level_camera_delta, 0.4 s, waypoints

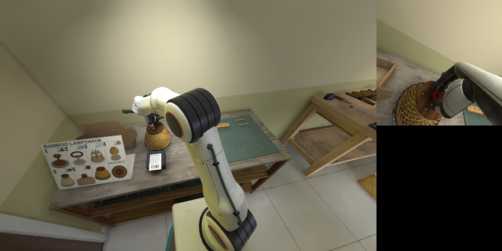R -239 625 635, -1 100 -1, 6 1 100, 27, tips 22 39 176, 34 87 178, 9 87 178, -14 60 80, -31 60 72. Base. Camera 822, 0 71 71, 100 0 0

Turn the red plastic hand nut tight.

R500502498500510499486t502526493i497486496m499485494r500500500l501499500 B500500500
